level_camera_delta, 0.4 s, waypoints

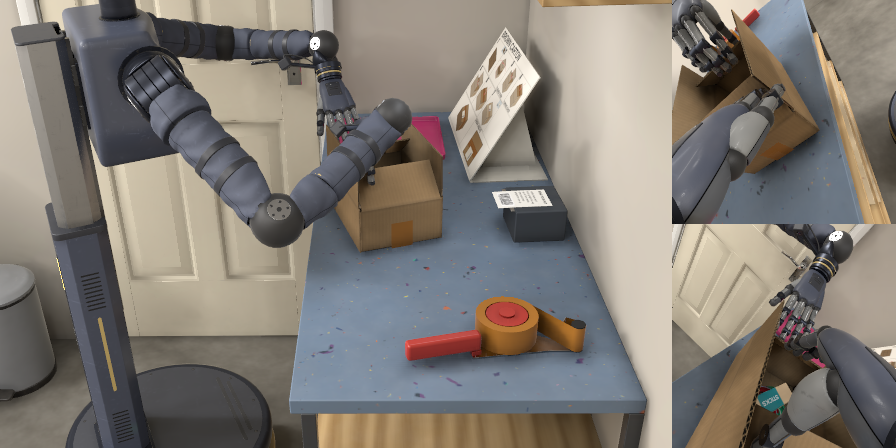R 30 723 1579, -8 95 29, -24 -30 92, 96, tips 15 -19 120, 21 106 124, 4 106 125, -12 107 122, -28 104 102. L -39 763 1799, 0 100 3, -26 -3 97, 30, tips 55 -104 74, 26 -144 97, 4 -153 103, -17 -145 98, -40 -124 85. Base. Camera 889, -2 49 87, 100 4 0

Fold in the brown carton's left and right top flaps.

R494533522497500499498t500516505i500500500m500499500r500499500 L500535497494500498501i500500500m500497497r500501500l500499499 B500500500
